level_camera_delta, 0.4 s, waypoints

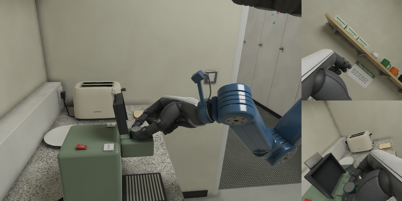R -29 302 559, -82 55 -14, -17 0 99, 17, tips 23 40 177, 22 93 178, 9 64 89, -15 61 79, -31 60 72. L 140 -59 281, -58 6 82, 80 27 54, 136, tips 21 15 175, 30 -148 177, 6 -149 178, -18 -150 173, -40 -147 146. Camera 538, 1 35 94, 100 -2 0

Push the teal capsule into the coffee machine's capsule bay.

R500500500500499500503t500498500i500502500m500500500r500501500l501500501 L499500500500500500500
